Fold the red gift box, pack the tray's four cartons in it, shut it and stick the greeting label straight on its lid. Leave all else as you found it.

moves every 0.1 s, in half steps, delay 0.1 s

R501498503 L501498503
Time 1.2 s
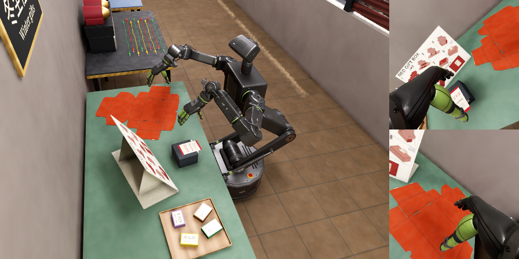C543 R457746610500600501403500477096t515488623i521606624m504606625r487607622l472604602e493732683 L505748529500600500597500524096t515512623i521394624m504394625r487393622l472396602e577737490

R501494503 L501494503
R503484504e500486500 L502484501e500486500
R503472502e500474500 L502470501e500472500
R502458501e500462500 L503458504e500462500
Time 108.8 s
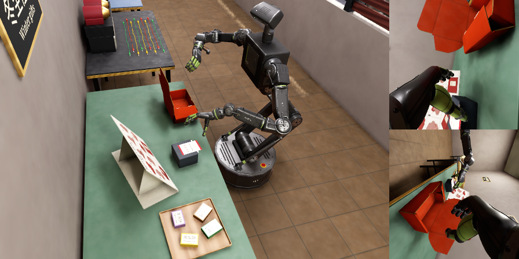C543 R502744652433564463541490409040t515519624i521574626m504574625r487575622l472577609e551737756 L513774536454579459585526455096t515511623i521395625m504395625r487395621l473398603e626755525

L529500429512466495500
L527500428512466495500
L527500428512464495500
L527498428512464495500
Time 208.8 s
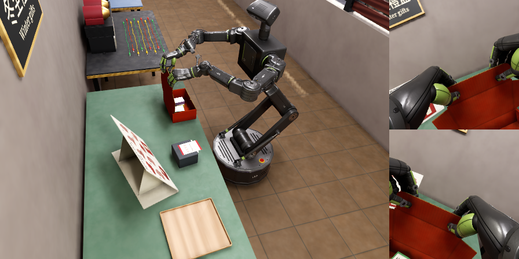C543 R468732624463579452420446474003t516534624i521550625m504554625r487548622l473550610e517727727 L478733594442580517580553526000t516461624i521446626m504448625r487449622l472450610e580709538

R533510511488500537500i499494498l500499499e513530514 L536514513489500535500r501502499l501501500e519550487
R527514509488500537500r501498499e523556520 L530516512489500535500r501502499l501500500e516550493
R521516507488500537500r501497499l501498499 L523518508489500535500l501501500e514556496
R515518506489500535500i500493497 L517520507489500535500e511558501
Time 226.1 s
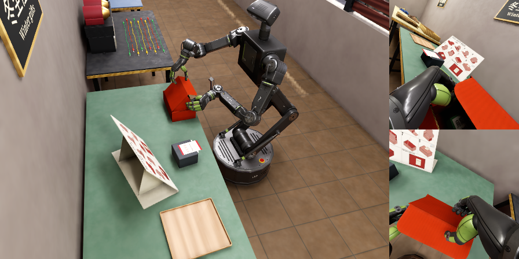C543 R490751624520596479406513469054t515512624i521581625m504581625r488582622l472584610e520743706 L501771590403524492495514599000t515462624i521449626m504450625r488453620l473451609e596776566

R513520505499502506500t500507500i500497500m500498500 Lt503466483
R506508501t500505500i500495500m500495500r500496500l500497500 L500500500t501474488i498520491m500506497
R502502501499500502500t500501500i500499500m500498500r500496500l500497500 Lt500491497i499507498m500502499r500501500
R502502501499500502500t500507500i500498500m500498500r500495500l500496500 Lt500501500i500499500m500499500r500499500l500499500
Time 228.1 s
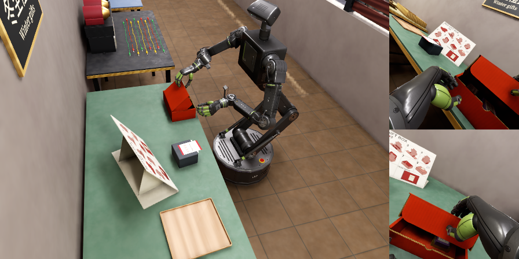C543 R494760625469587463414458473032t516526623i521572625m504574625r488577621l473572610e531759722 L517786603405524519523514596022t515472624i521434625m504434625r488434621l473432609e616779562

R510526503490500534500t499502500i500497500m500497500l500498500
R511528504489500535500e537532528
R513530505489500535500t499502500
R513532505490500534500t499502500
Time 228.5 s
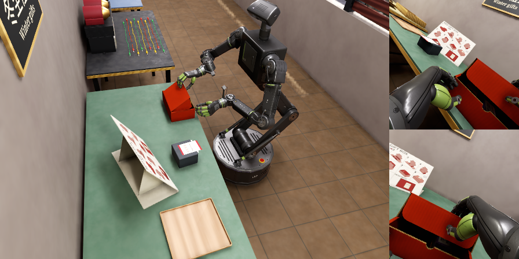C543 R495764625452576457424439476030t516527623i521571625m504572625r488577621l473570610e537764726 L517786603405524519523514596022t515472624i521434625m504434625r488434621l473432609e616779562

R511534504490500534500
R511534504492500530500
R510520503500502504500t499503499i500496499m500497499l500498500
R504504500509504480500
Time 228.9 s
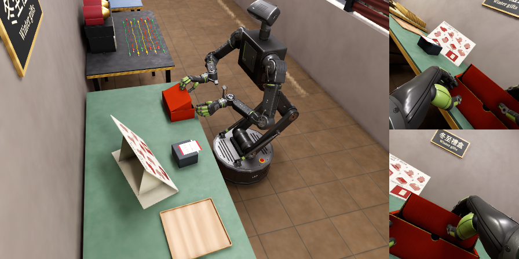C543 R497770626436560452440422481029t516528623i521571626m504572625r488577621l473570610e545771730 L517786603405524519523514596022t515472624i521434625m504434625r488434621l473432609e616779562

R501492498514504467500e470482481
R503494499516504463500m500497500e465478476
R504494500518504464500t500505500
R504494500518504464500i500497500
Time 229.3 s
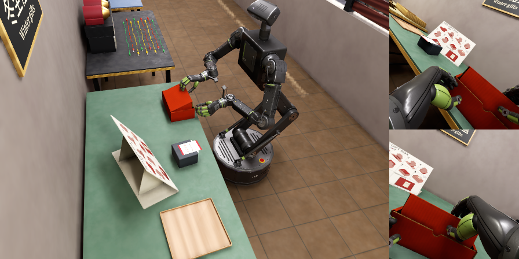C543 R498770626448576460426437477030t516526623i521570625m504572625r488577621l473568610e541768726 L517786602405524519523514596022t515472624i521434625m504434625r488434621l473432609e616779562

R504494500520504465500m500496499
R507496499521506466500i500498500l500499500
R507496499522506469500e469476453
R505496498524504470500t499490501i500505500m499500500r500496500l500507500
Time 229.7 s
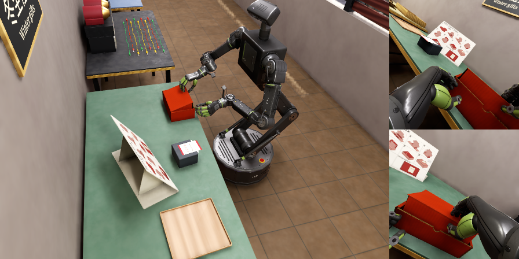C543 R499770627468591474412461472024t516531623i521568625m504572625r488577621l473568610e535765718 L517786603405524519523514596022t515472624i521434625m504434625r488434621l473432609e616779562

R505498498525502468500i500505500
R507506499523502467500m499501500
R509512500520502472500
R509518500517502478500m500498499
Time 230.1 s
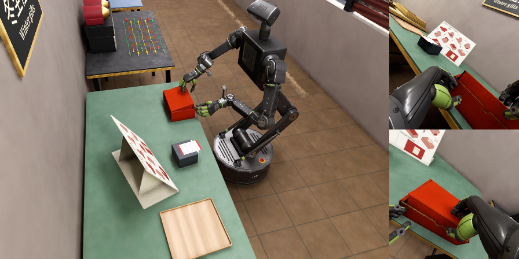C543 R501770627490599491406487469036t515522624i521572625m504574626r488573621l473574610e530760708 L517786602405524519523514596022t515472624i521434625m504434625r488434621l473432609e616779562

R506522501510500487500
R505524503m501497499
R505528503m501499500
R505526503
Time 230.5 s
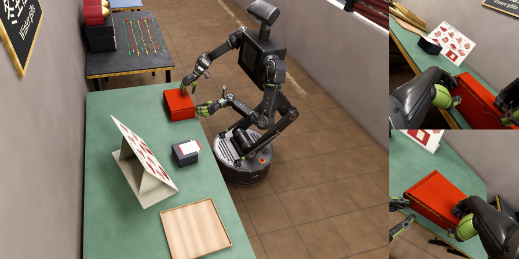C543 R502776627500600499405500469037t515521624i521574625m504572625r488573621l473575610e530760705 L517786602405524519523514596022t515472624i521434625m504434625r488434621l473432609e616779562

R503518504m500501501
Ri501498501
hold
hold
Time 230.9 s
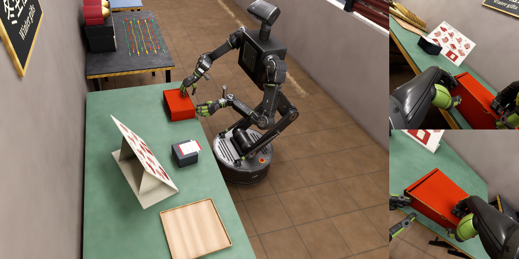C543 R502778627499600498405498469037t515521624i521572626m504573626r488573621l473575610e531761706 L517786603405524519523514596022t515472624i521434625m504434625r488434621l473432609e616779562

hold
Ri500499500
L499500502
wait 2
Ri500499500
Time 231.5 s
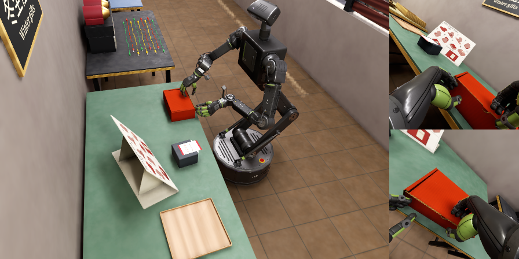C543 R502778627499600498405498469036t515521624i521572625m504573626r488573621l473575610e531761706 L517787603405524519523514596022t515472624i521434625m504434625r488434621l473432609e616779562

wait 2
R503470502 L537498512
R503438502e477468480 L569498520
R501440498i500500499 L556498515
Ri500501500 L522498506
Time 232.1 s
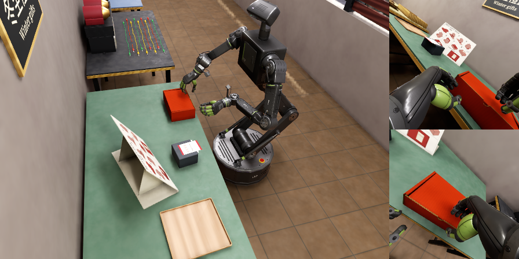C543 R503769627500600499405499469036t515521624i521571625m504573626r488573621l473575610e528757703 L526786605405524519523514596022t515472624i521434625m504434625r488434621l473432609e622780562

hold
hold
L499498502
Lt500504501i500494501m500504498r500501500
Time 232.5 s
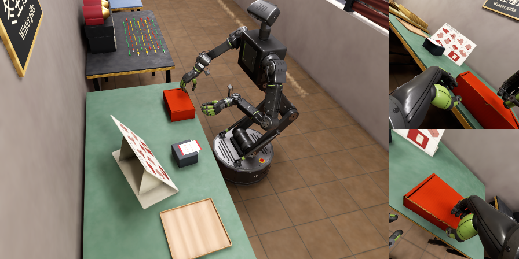C543 R502769627500600499405500469037t515521624i521573626m504573626r488573621l473575610e528757703 L526787605405524519523514596022t515472624i521434625m504434625r488434621l473432609e622780562

Lt499516502i498481502m500516486r501512493l501505499
Lt500530501i496469500m501523467r502522476l504519489
Lt500532498i495471498m502517461r502524457l507528471
Lt500524496i496480496m501505470r503512459l505521461
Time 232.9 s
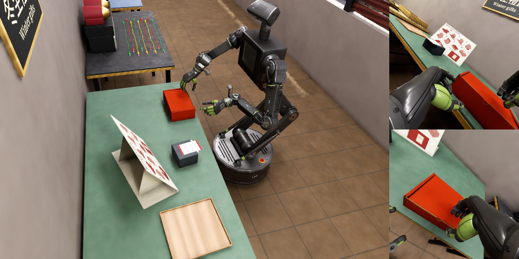C543 R502769627500600499405500469037t515521624i521573626m504573626r488573621l473575610e528757703 L526787605405524519523514596054t515500626i517403626m505458592r490458594l477454595e622780562

Lm501500485r500501475l502507466
Lr499497491l500501484
Lm500499496r500499496
Lr500500498l500500498
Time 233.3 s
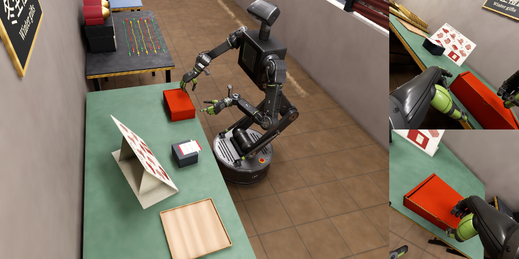C543 R503769627500600499405500469037t515521624i521573626m504573626r488573621l473575610e528757703 L526787605405524519523514596071t515512623i515394624m506458577r490459569l479462563e622780562

Lr500500498
Lr500501498e515506511
Ll500500498e540518532
Le556524548
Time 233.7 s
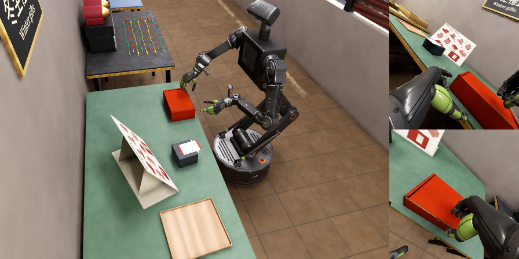C543 R502769627500600499405500469037t515521624i521573626m504573626r488573621l473575610e528757703 L526787605405524519523514596072t515512623i515394624m506456575r490460566l479462561e626781565

Ll500499499e557524557
L501496503e556522564
Le553518569
Le552514575
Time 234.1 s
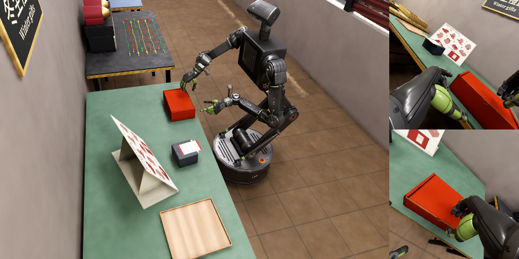C543 R503769627500600499405500469037t515521624i521573626m504573626r488573621l473575610e528757703 L526787606405525519523514596072t515512623i515394624m506456575r490460566l478461560e635785575

Le549510580
L502498501e544506585
L502496501e538502588
R502498501 L500496500e531498591
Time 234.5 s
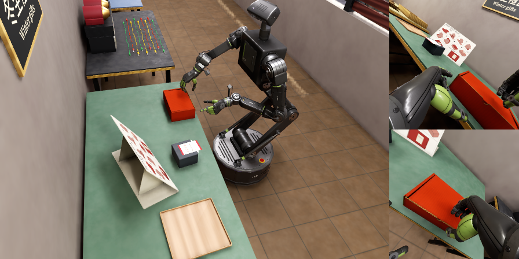C543 R503769627500600499405500469037t515521624i521573626m504573626r488573621l473575610e528757703 L526787606405525519523514596072t515512623i515394624m506456575r490460566l478461560e647787596

L500496500501500503500e527492595
Le519488596
R502492501 L502498497499502502500t500489502i500510502e514486581
R502468501 L503498483494512503500t500482502i500518502e513496498
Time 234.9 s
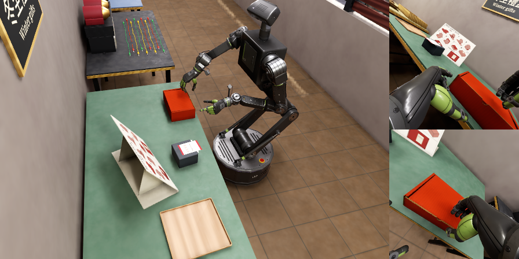C543 R503769628500600499405500469037t515521624i521573626m504573626r488573621l473575610e528757703 L526787606405524520524514596071t515512623i515395624m506456575r490460566l478461560e651786612

R501442498 L503498467486524508500i500516501e512504410
R500430496e477458480 L501498457483530509500t500489500i500511500e510502380
R502434497e471446486 L502498455484532507500t500489500i500511500
R500456500e479460497 L503496458483534509500t500487500i500512500
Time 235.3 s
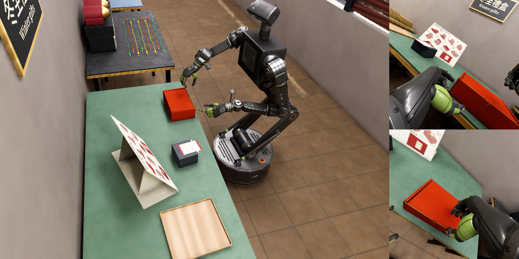C543 R503756627499600500405499469037t515521624i521573626m504573626r488573621l473575610e523748700 L526786598410522537542526587039t515491625i515417626m506456575r490460566l478461560e654785595

L500494459482532508500t500489500i500512500
L499496461483532506500t500491500i500505500e494502499
R501498503 L500496459484532505500t500493500i500505500e485510519
R501498503 L502494460482532504500t501498499i501507499m500500499e478508494
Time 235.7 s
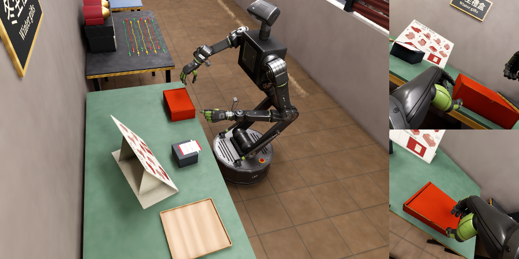C543 R503754627500600500405500469037t515521624i521573626m504573626r488573621l473575610e522746700 L527785590420524555559539571021t515478625i515427626m506457574r490460566l478461560e653785592

L500496459480534503500t502487497i502519496m500500497r500499498l501500498
L500494454480534503500t500494499i500505499m500500499r500499500l501500500
L501492453480532503500t501486497i501509497m500500498r500499498l500500498
L501492453479530500500t499506501i498491502m500500502r500500501l500500501
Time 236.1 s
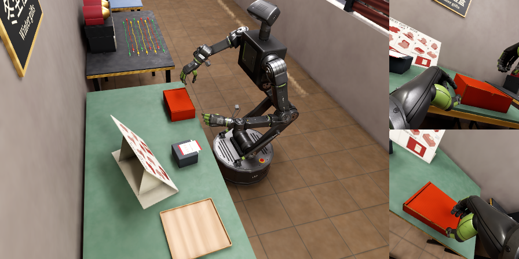C543 R503754627500600500405500469037t515521624i521573626m504573626r488573621l473575610e522746700 L527785582433531567572547551007t516470623i516439624m506457572r490459565l479461559e649785584

L500492452478530499500
L501490445476528498500t499509502
L501490441474526497500
L501490436471524498500i500499500
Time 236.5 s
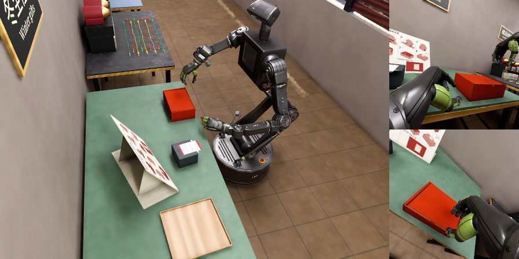C543 R503754627500600500405500469037t515521624i521573626m504573626r488573621l473575610e522747700 L527784570449544574581552526016t515475624i515432625m506457574r490459566l479461559e642781567

L503490430469518498500e464466441
L504488424466510499500e476468450
L506488421462502502500e487468458
L507490423465494505500
